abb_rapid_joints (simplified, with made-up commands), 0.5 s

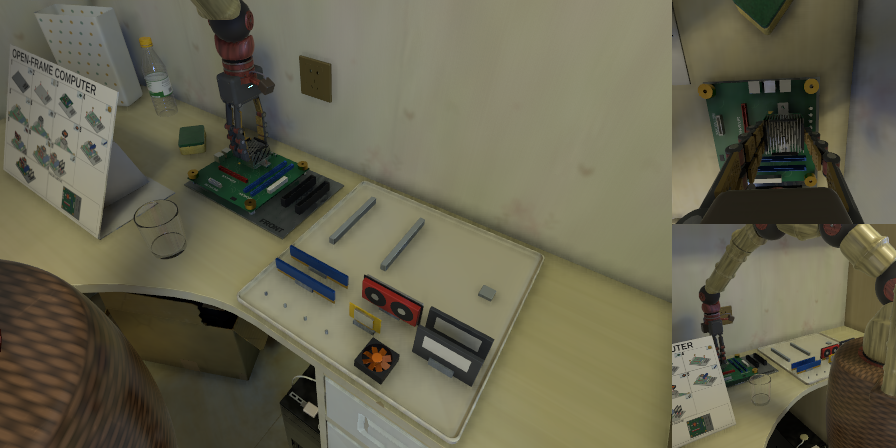R joints -2 50 26 59 -1 45 -68, 751 29 852, -1 -1 -100, 94 -34 -1, 59. Torso joints 313. Base. Camera -2 -407 1379, 70 21 -68, 29 -96 0
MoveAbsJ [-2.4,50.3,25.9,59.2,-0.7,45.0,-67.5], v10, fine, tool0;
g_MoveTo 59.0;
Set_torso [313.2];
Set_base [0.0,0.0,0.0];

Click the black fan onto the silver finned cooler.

MoveAbsJ [-2.5,50.3,26.0,59.3,-0.7,44.9,-67.5], v10, fine, tool0;
g_MoveTo 74.0;
Set_base [0.1,0.0,0.0];
